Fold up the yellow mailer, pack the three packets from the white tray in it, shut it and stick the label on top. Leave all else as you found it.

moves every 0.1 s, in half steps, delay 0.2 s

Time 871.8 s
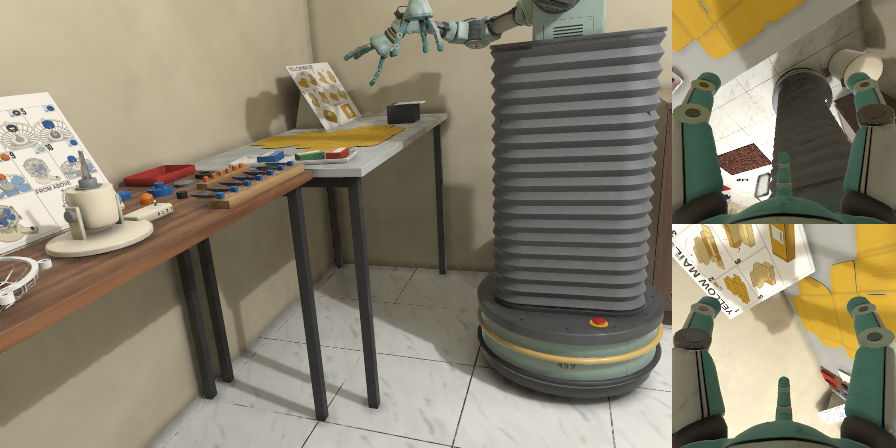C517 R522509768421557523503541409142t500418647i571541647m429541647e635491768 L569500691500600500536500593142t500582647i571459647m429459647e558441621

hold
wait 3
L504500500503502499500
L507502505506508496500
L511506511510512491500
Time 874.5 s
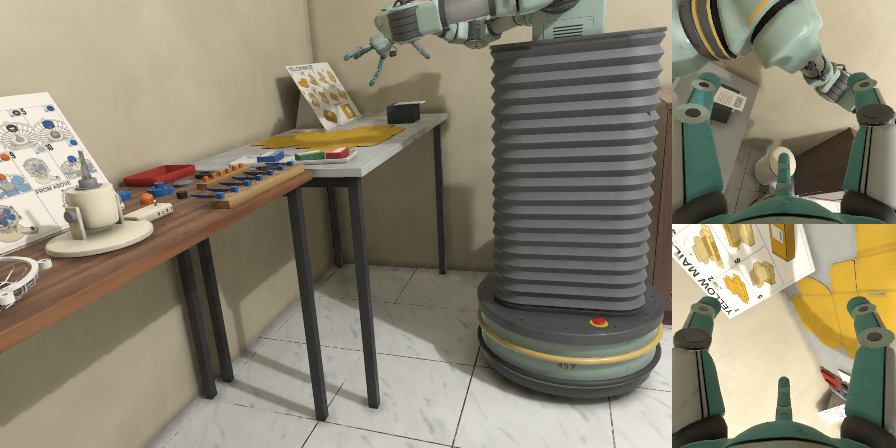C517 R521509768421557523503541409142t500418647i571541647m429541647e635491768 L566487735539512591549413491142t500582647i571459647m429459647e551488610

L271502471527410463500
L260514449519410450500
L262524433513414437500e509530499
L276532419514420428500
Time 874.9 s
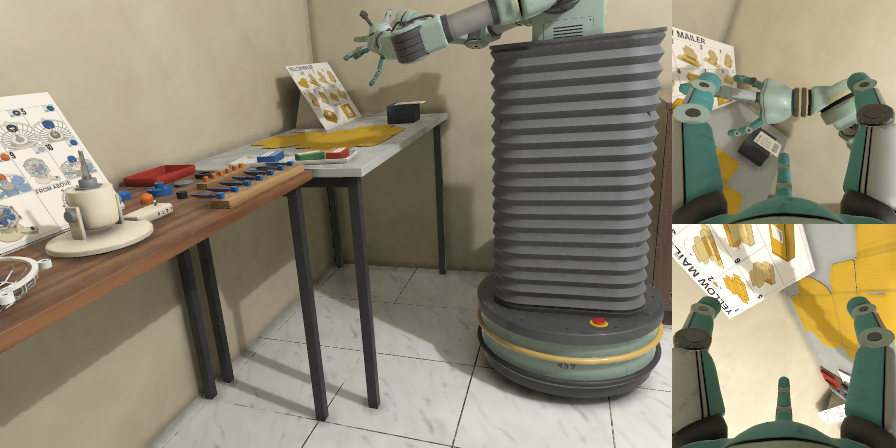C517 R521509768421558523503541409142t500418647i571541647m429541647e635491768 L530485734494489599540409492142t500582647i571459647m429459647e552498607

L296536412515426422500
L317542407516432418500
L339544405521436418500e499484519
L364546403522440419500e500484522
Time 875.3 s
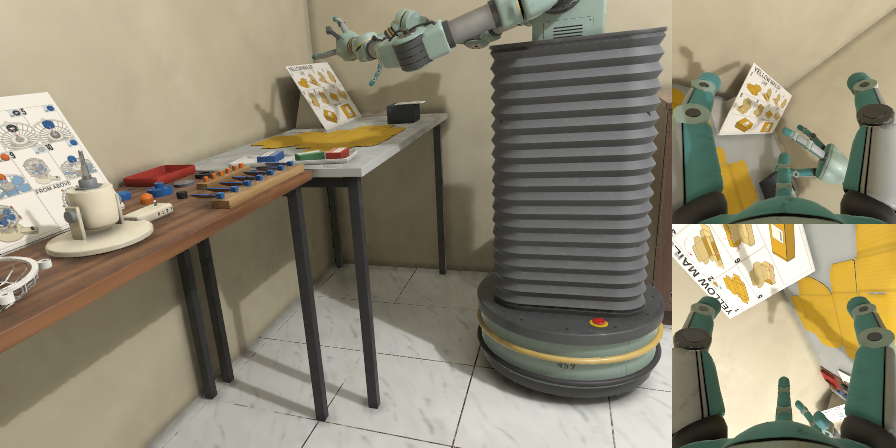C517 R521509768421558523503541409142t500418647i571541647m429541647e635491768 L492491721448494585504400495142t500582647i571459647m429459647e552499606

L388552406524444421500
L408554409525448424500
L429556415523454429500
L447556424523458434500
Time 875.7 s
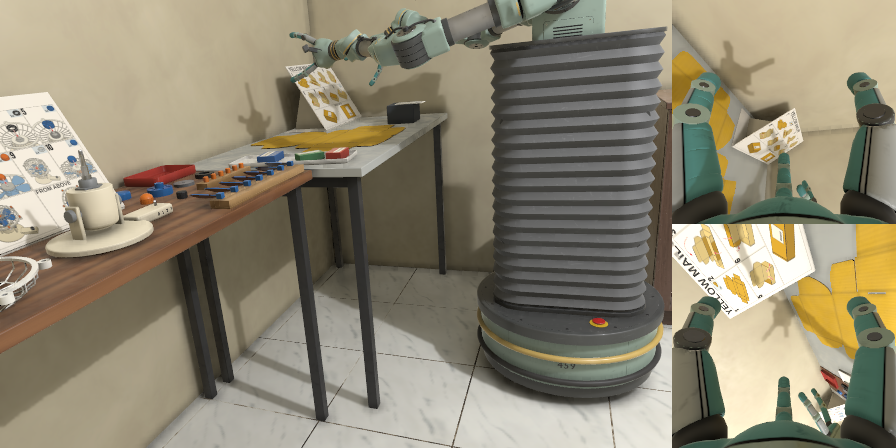C517 R521509768421557523503541409142t500418647i571541647m429541647e635491768 L469501705425515564464409478142t500582647i571459647m429459647e552497608

L464554433520462441500
L476550439519466445500
L486546447516470453500e498482516
L492540454515474456500e499480515
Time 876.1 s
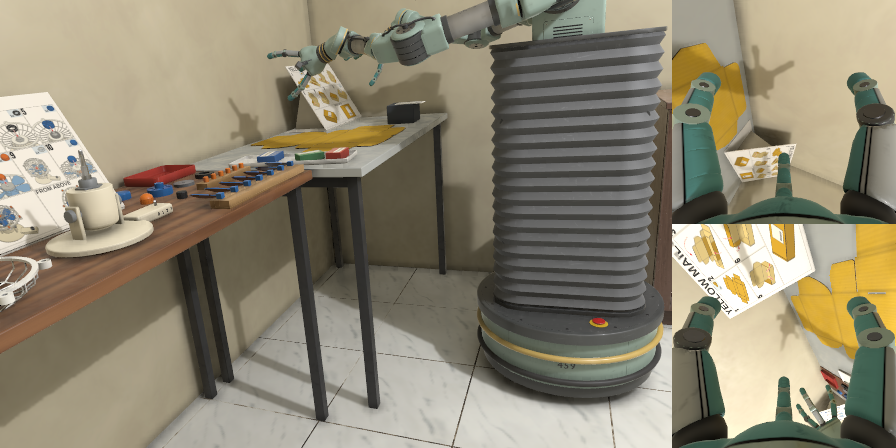C517 R521509768421557523503541409142t500418647i571541647m429541647e635491768 L460511693421536549442431457142t500582647i571459647m429459647e552495610

L497534463512478464500e499480515
L501526468510482469500
L505518476507488477500
L506512483505492482500
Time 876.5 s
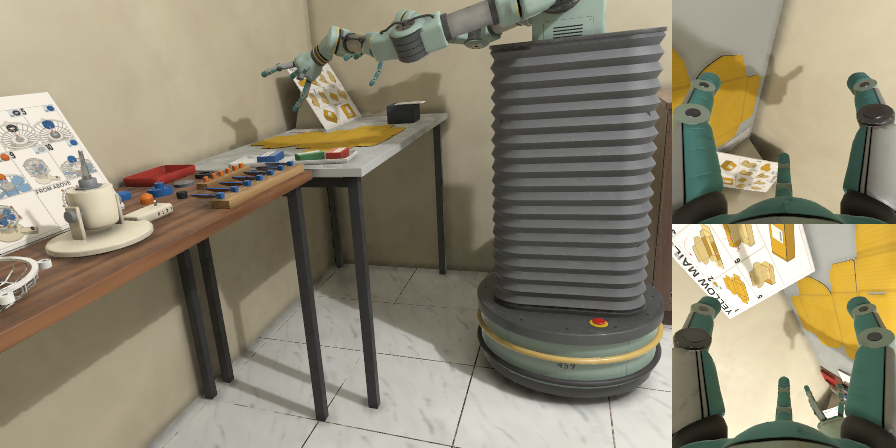C517 R521509768421558523503541409142t500418647i571541647m429541647e635491768 L458519686425551542435451443142t500582647i571459647m429459647e552493610

L506506489
L505502493502496494500
L504498495501498498500
hold
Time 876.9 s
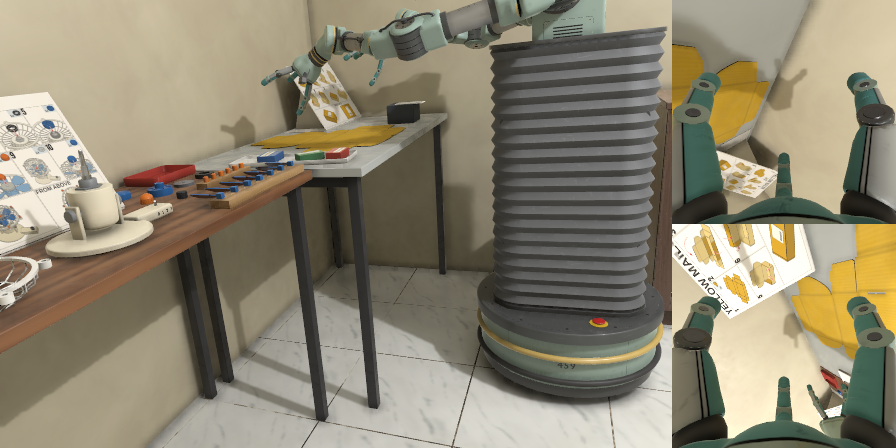C517 R521509768421557523503541409142t500418647i571541647m429541647e635491768 L458521683428557540433459438142t500582647i571459647m429459647e552492611

hold
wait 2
L507496494
L507494492
L507494492
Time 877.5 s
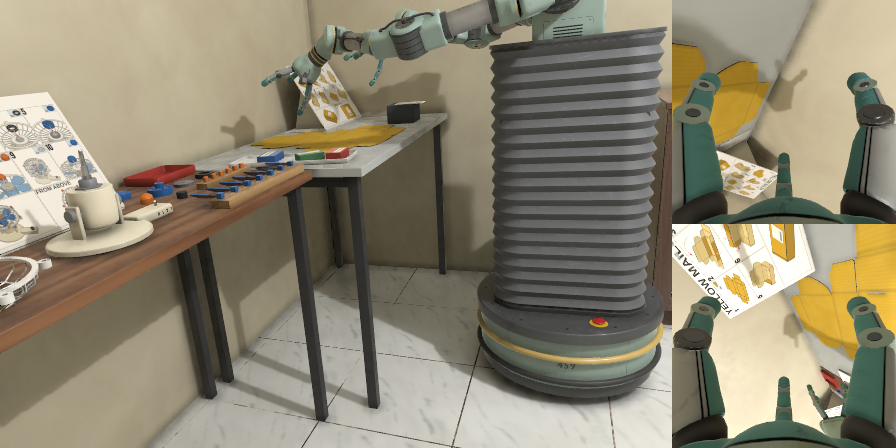C517 R521509768421557523503541409142t500418647i571541647m429541647e635491768 L458521683428558539433459438142t500582647i571459647m429459647e552492611

hold
hold
hold
R462522511498498499500 L498546499
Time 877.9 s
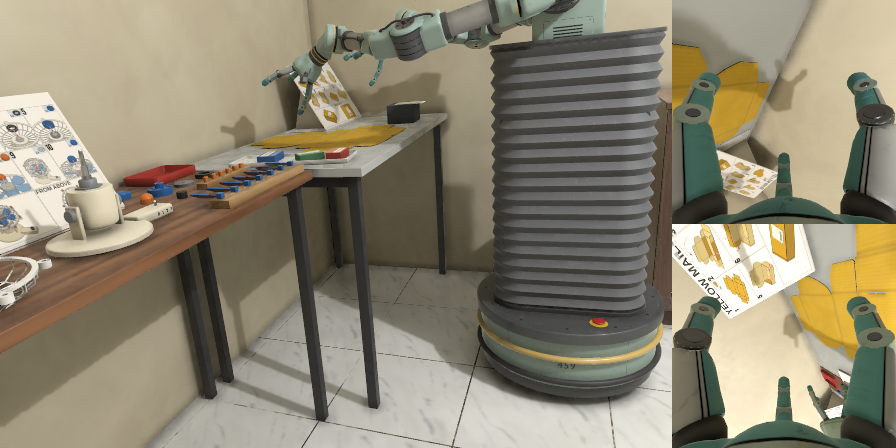C517 R521509768421557523503541409142t500418647i571541647m429541647e635491768 L459521683428558539433459438142t500582647i571459647m429459647e551493610

R424550527496498499500 L494588500
R395580539496498500500 L496590500
R394594547 L496554499
R411602549502502501500
R429598546506504502500
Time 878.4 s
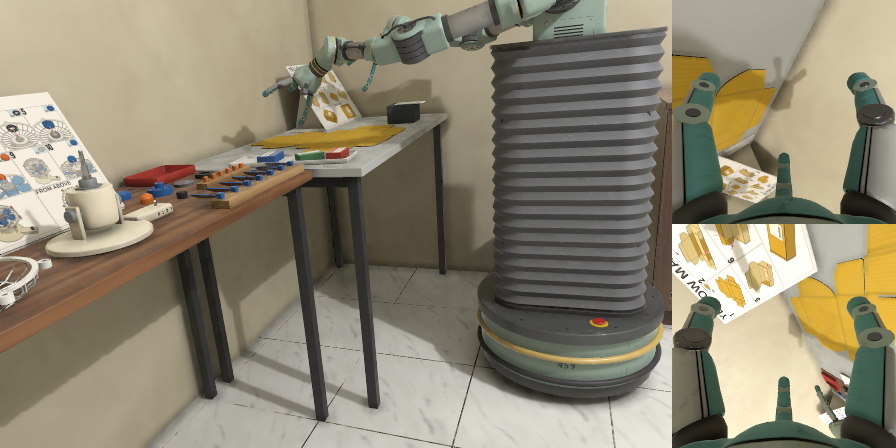C517 R510517773422559521505539408142t500418647i571541647m429541647e624494760 L457533683428558539433459438142t500582647i571459647m429459647e554496614

R457572533
R481540516
R496512505504502501500
hold
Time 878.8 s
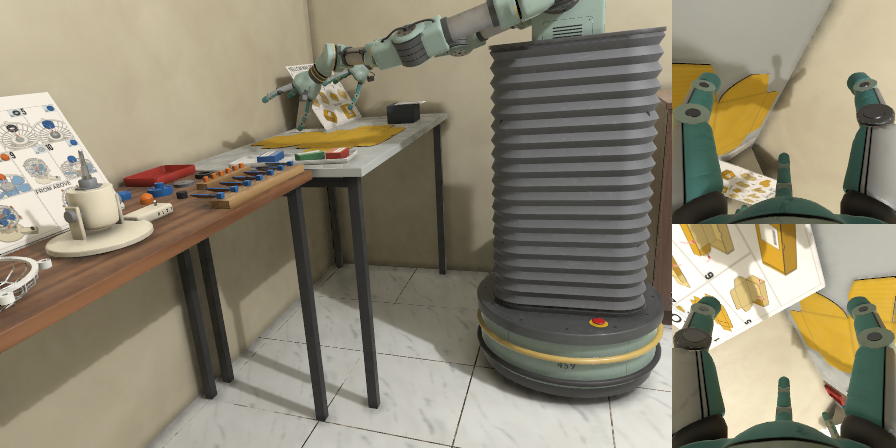C517 R498533780422558522503540408142t500418647i571541647m429541647e613496750 L457534683428558539433459438142t500582647i571459647m429459647e554497614

hold
hold
hold
hold
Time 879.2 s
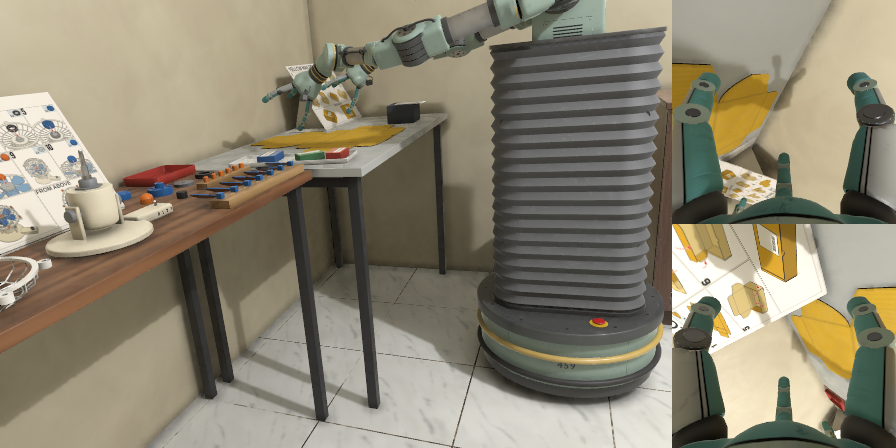C517 R497534781422557524503541409142t500418647i571541647m429541647e613496749 L457534683428558539433459438142t500582647i571459647m429459647e554496614

R507494494
hold
hold
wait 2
R506522496 L506522496
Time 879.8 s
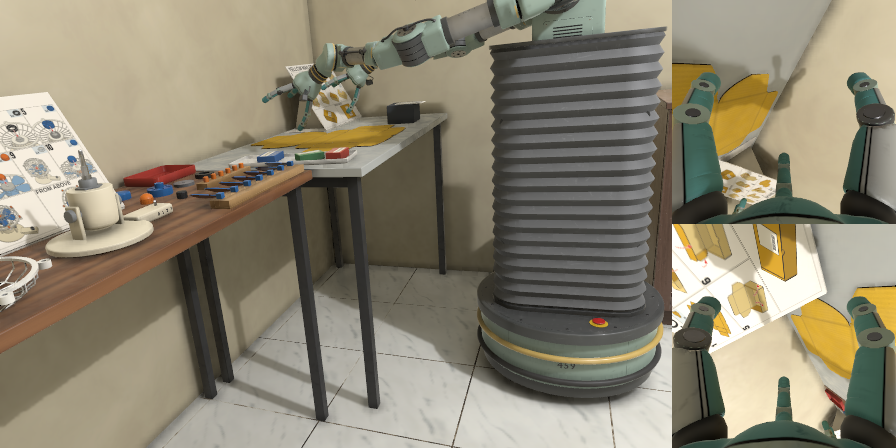C517 R497534780421557524503541409142t500418647i571541647m429541647e613496750 L457534683428558539433459438142t500582647i571459647m429459647e554496614

R506548496 L507548494
R505568493 L508568495
R505568493 L507568492
R505552493 L507552494
R507536494 L507536494
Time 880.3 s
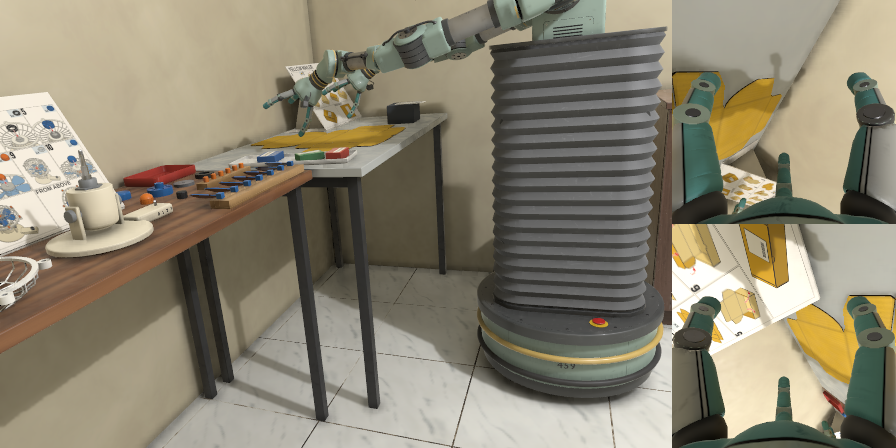C517 R498541780422557523503541409142t500418647i571541647m429541647e612500747 L457542683428558539433459438142t500582647i571459647m429459647e556499617

R505522493 L508522495
R505516493 L510516495
R507512494
hold
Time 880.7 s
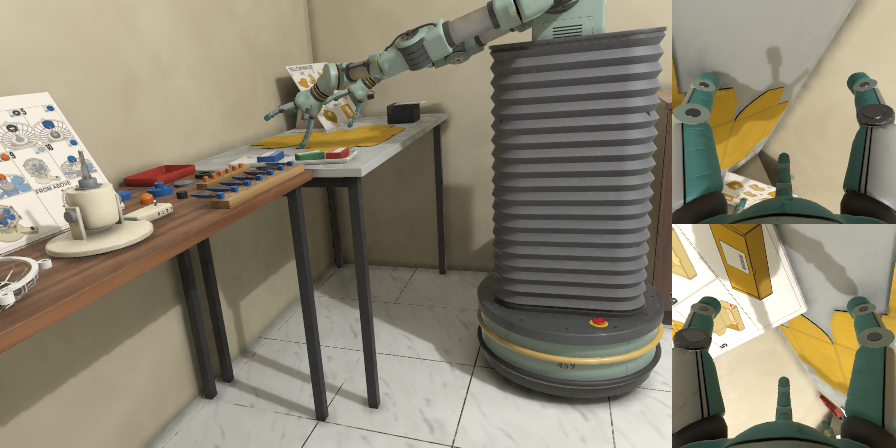C517 R497548780421557523503541409142t500418647i571541647m429541647e610502744 L457549683428558539433459438142t500582647i571459647m429459647e558499623

hold
hold
Ri502501499 Li502498499
Li503498499
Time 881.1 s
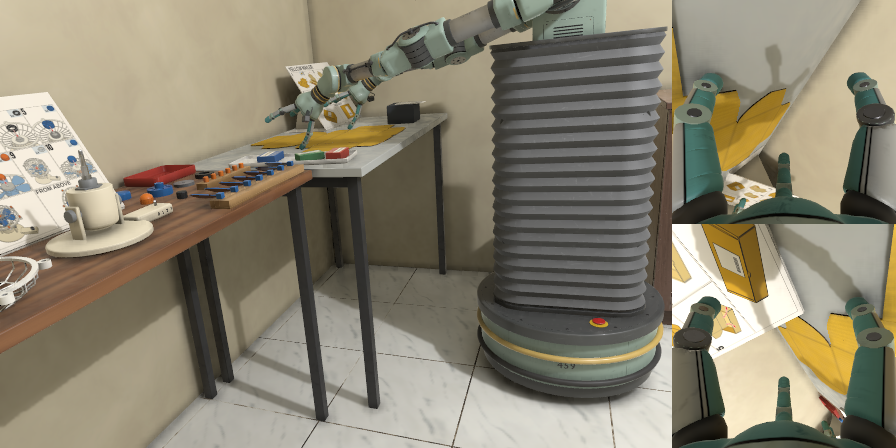C517 R498550780422557524503541409142t500418647i569540647m429541647e610502743 L457549683428558539433459438142t500582647i569460647m429459647e559498625

R509498493i503502499 L511498494
R519496490 L521498491i504498498
R529496485i504502498 L534498485
R546496479i505503498 L550498476
R562496472 L565498469i505496497
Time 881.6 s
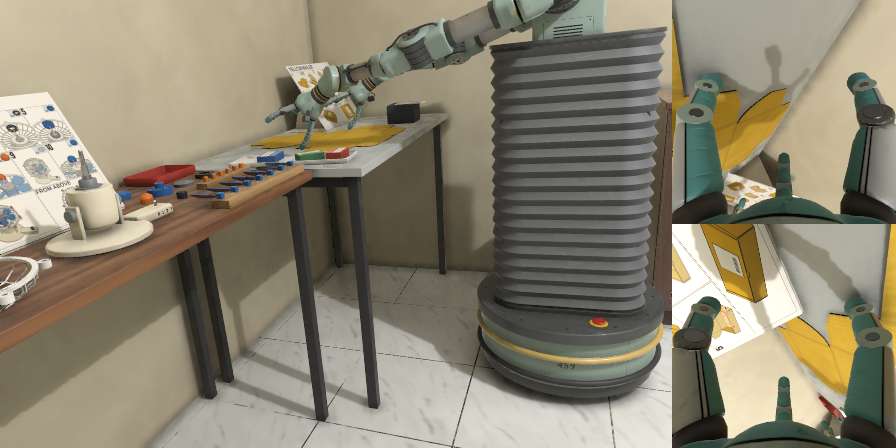C517 R499550780422557524503541409142t500418647i569539648m429541647e613504746 L458550683428558539433459438142t500582647i569461648m429459647e557502618

R577496467i505503498 L577498465
R584498464i505503497 L585498462i506496497
R587498463 L588498461e511548410
R587498463 L588498461
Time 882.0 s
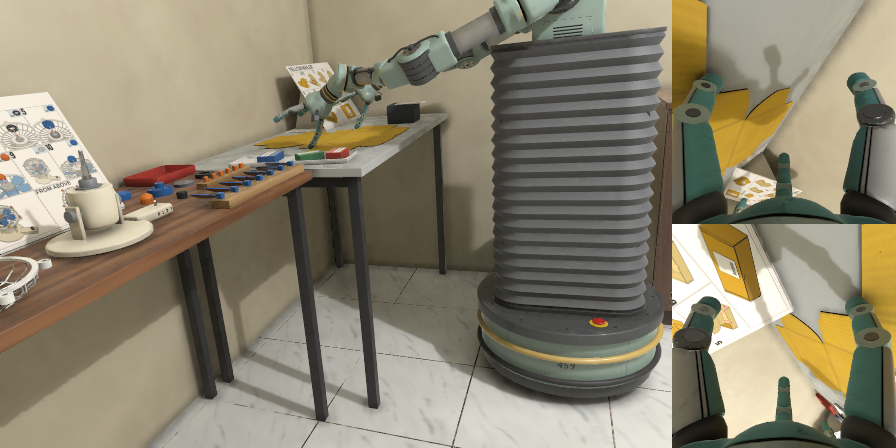C517 R508549776422557524502541409142t500418647i570540647m429541647e626509755 L467549679428558539433459438142t500582647i570460647m429459647e557512601

R587498463i504503498 L586498460i505497498
R585498462i504503498 L587500463
R584498464 L587500463
R584498464 L587500463
